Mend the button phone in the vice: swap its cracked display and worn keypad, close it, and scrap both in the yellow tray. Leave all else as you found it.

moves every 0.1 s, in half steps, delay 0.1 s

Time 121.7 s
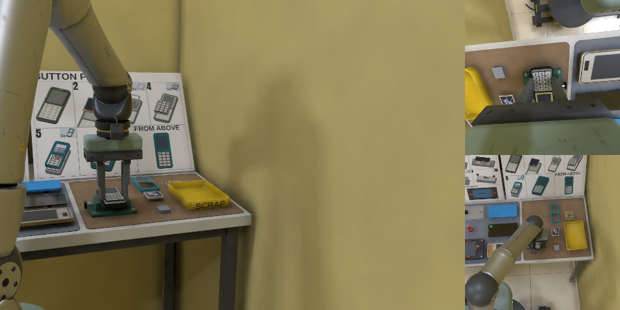C513 R440585497500600500408500460045e430484417

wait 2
R500498500
R500496500
R500496500
hold
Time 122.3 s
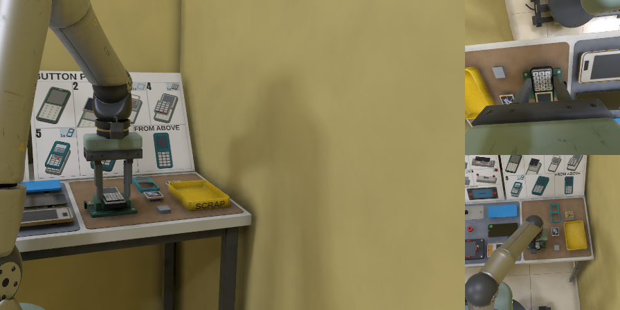C513 R440585497500600500408500460045e430484417

hold
R500486511
R503474527500500500507
R508474554e503512537
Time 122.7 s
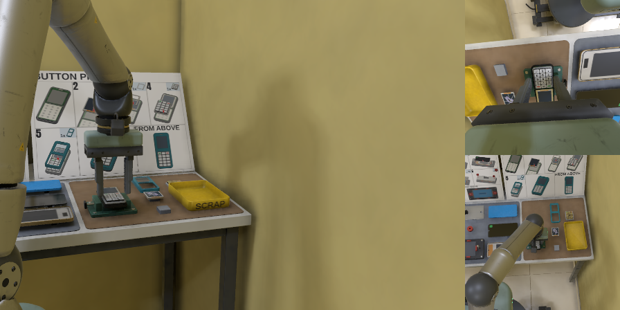C513 R441582498500600500408500460047e430484417

R512482579500500500504
R512492591
R513496594500500500504
R512502596
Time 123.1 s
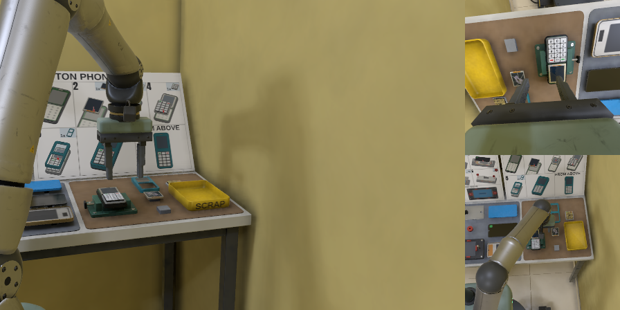C513 R443579516500600499408500460060e432489429

R513506594
R513510592
R512514590
R511522581
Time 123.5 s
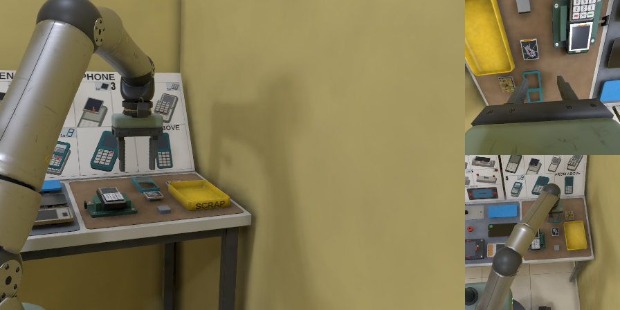C513 R446580537500600499408500460060e436500447

R509526563
R506524536
R503518516
R501510504
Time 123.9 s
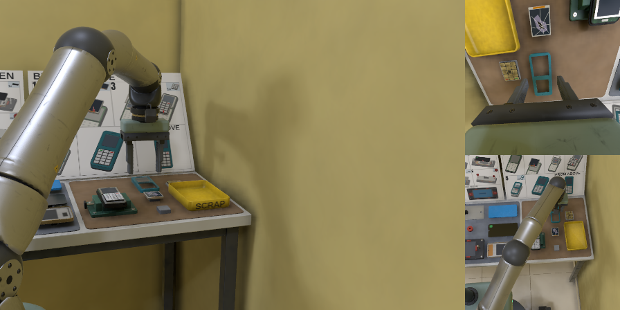C513 R448585548500600499408500460060e438512459

R499506502
hold
hold
hold
R500510500502500501496
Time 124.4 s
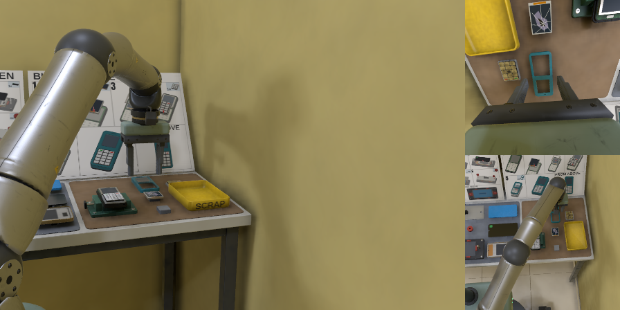C513 R448587548500600499408500460060e438513460

R500518500502500501493
R500520500
R499520502
R501518503
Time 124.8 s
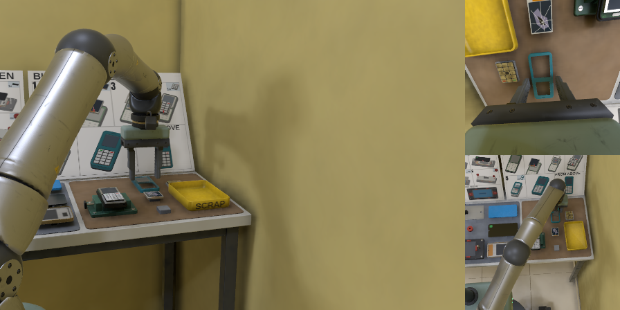C513 R448590548500600500408500460053e438513460

R500514500
R501510498
R500506500
hold
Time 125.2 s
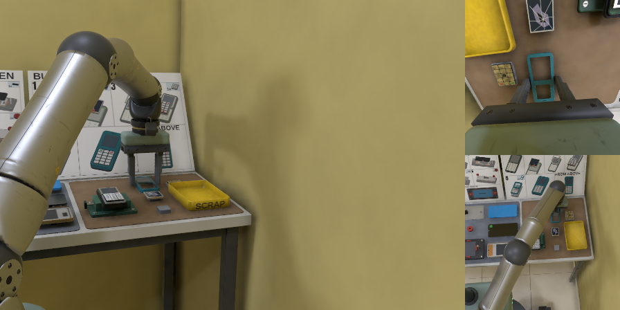C513 R448593549500600500408500460053e439514461

hold
R500500500500500500495
hold
hold
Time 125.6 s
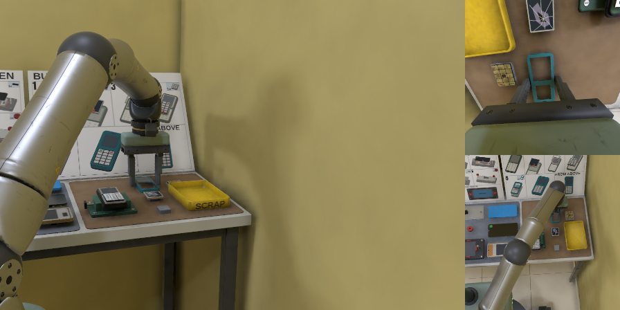C513 R448593549500600500408500460049e439514461

hold
R500500500500500500490
hold
hold
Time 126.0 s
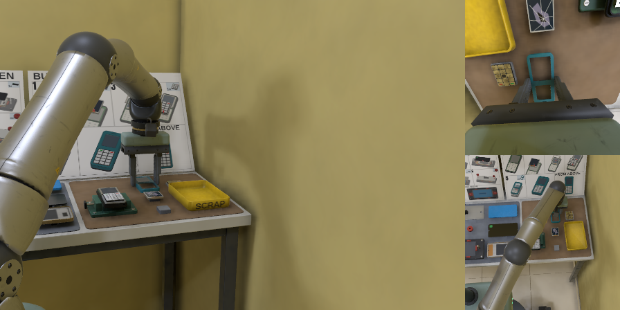C513 R448593549500600500408500460047e439514461

hold
R499488497
R498474489
R493464466
R488462440
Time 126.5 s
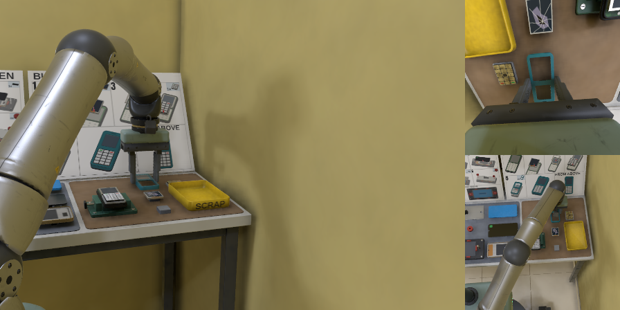C513 R448590548500600500408500460047e438512460

R483464424
R481470417
R481476412
R481480412
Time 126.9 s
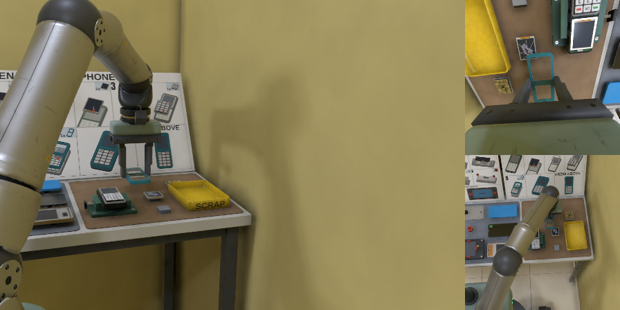C513 R444583532500600501408500460047e436499445

R481486412
R480490414
R483498424
R486508438
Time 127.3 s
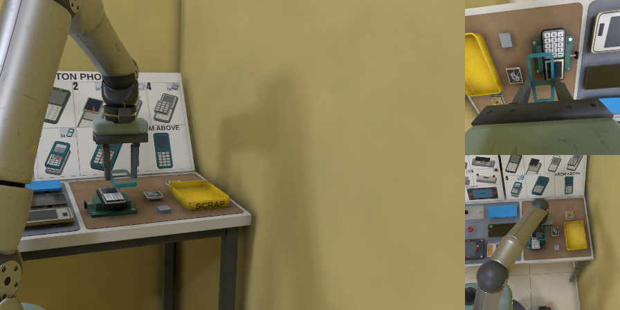C513 R440580513500600501408500460047e432488428

R493514461
R497516484
R499512497
hold
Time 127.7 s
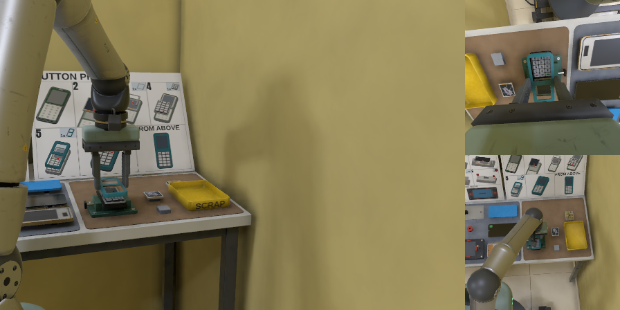C513 R438582503500600500408500460047e430485421

R500500500
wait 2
R500504500
R500510500
R500510500
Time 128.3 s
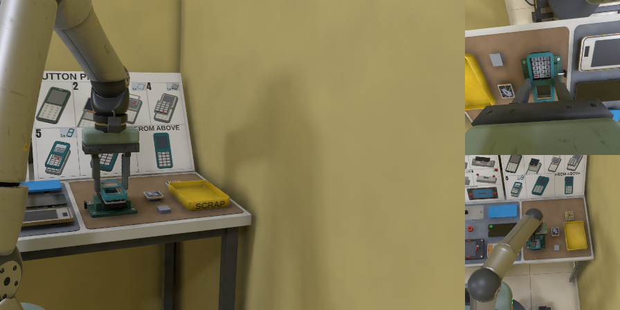C513 R438583503500600500408500460047e430486422

R500508500
R500508500
R500506500
R500506500
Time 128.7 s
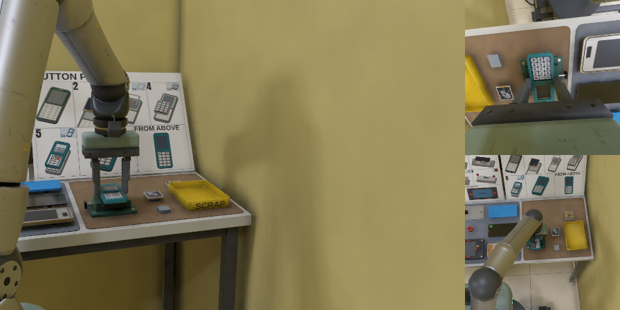C513 R438585503500600500408500460047e431486423

R500506500
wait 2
R500508500
R500512500
R500516500
R500518500
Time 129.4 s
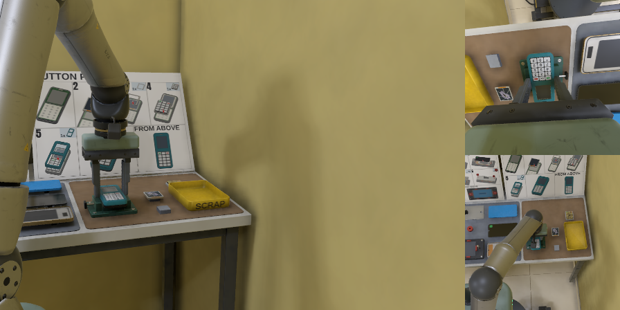C513 R438586503500600500408500460047e431486423

R500520500
R500520500
R500522500
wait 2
R500512500
R500502500500500500510
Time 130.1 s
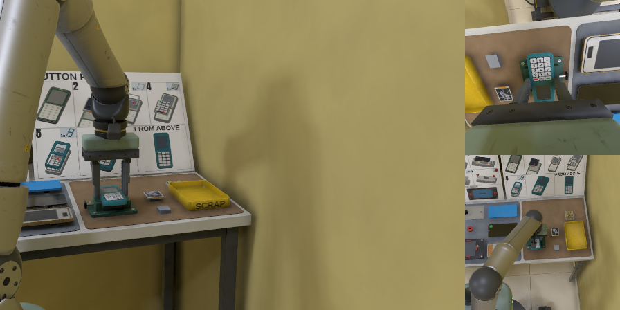C513 R438586503500600500408500460047e431486423

R500500500500500500509
hold
hold
R500498500
R502486501
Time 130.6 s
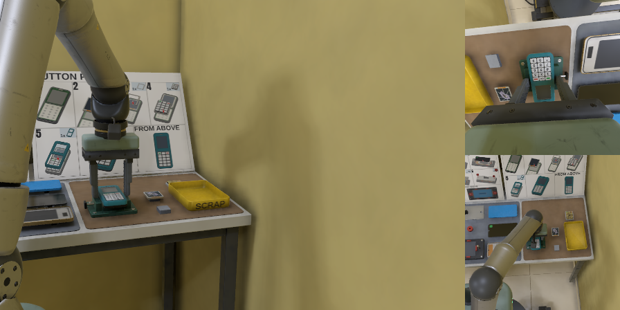C513 R438586503500600500408500460056e431486423

R506472506500500500496
R527470527
R548476549500500500496
R561490560e521526552
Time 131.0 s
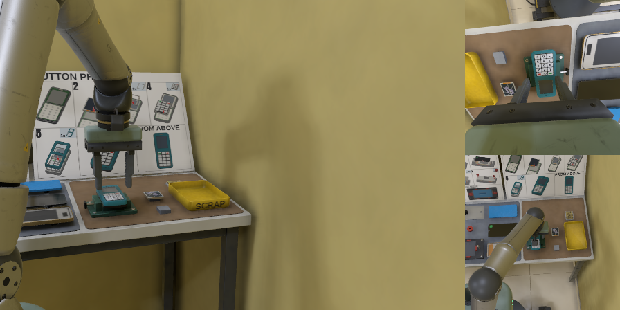C513 R440581506500600500408500460052e431486423

R562502563e523530559
R556514556
R548522545
R527524525
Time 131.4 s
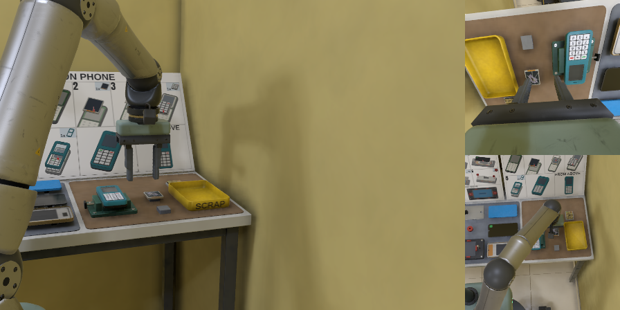C513 R453581519500600500408500460048e437492435

R511520510
R501512503
hold
R500502500
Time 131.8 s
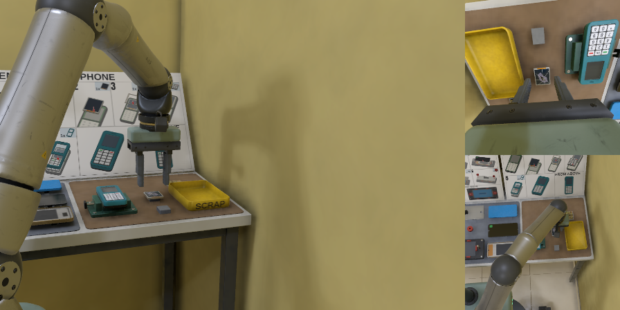C513 R457585522500600500408500460048e439495439

hold
hold
hold
R500510500500500500496
R500520500500500500492
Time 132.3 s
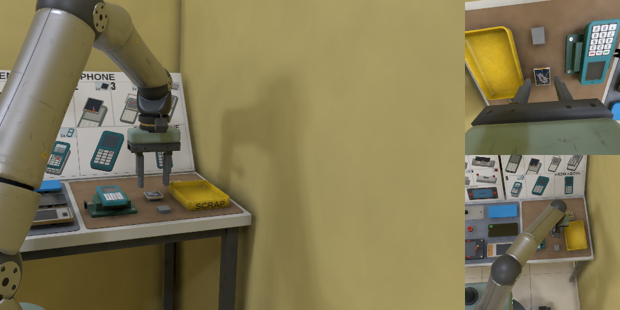C513 R457586522500600500408500460048e439495439

R502522501
R503518499
R500514500
R500510500
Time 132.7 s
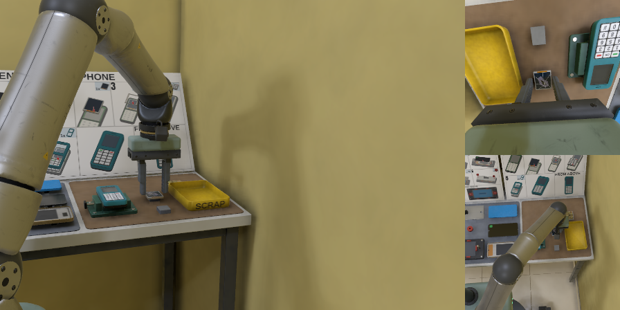C513 R458591522500600500408500460040e440497441

hold
hold
R500500500500500500495
hold
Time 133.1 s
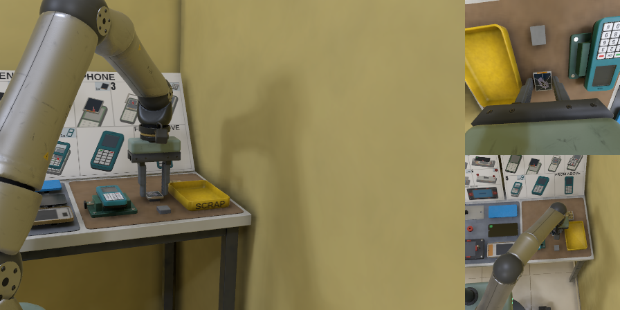C513 R458591522500600500408500460040e440497441

hold
hold
R498500499500500500490
R498500499500500500490
